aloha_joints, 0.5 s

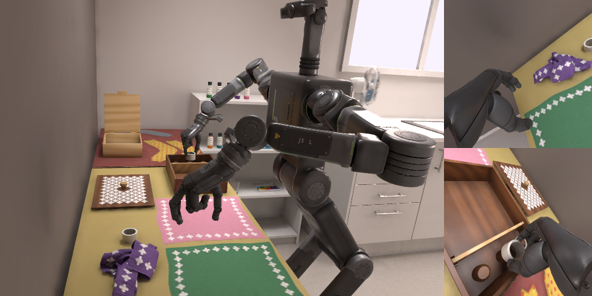R joints 48 105 -85 112 123 -21 -52, 285 -460 89, 0 0 -100, 87 50 0, 24, tips 15 21 124, 15 74 125, 7 45 63, -10 42 56, -22 42 51. L joints 39 84 -38 117 64 -61 36, 429 395 213, 1 1 -100, -100 0 -1, 67, tips 15 -6 125, 24 -87 126, 7 -88 126, -10 -40 66, -21 -39 59. Torso joints 345. Base. Camera 589 1107 587, -27 -92 -28, -96 25 7
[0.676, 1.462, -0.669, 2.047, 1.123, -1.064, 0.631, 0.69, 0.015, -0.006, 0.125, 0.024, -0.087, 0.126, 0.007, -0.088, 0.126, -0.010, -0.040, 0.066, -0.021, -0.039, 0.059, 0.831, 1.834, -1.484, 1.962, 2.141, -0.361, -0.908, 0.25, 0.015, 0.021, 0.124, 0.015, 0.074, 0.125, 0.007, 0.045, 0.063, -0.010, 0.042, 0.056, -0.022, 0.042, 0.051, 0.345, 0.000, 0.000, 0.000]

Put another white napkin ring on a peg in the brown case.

[0.676, 1.462, -0.669, 2.048, 1.123, -1.064, 0.631, 0.70, 0.015, -0.006, 0.125, 0.024, -0.088, 0.126, 0.007, -0.088, 0.126, -0.010, -0.040, 0.065, -0.021, -0.039, 0.059, 0.860, 1.736, -1.627, 1.879, 2.242, -0.265, -1.063, 0.10, 0.016, 0.031, 0.122, 0.016, 0.064, 0.123, 0.007, 0.045, 0.063, -0.010, 0.042, 0.056, -0.022, 0.042, 0.051, 0.345, 0.000, 0.000, 0.000]
